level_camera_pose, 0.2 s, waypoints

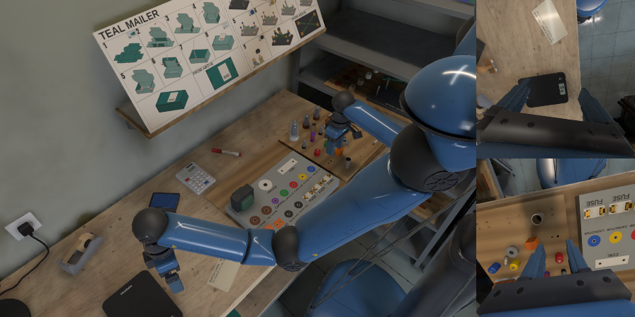R 309 949 920, 0 100 -1, -72 -1 -69, 42. L -231 834 388, 0 100 0, 40 0 -92, 94. Base. Camera 1880, -5 73 68, 100 7 0
R577737480500600499428499431042 L442709347500600500540500408094 B500500500

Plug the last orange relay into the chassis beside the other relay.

R584741489500600500428500431042
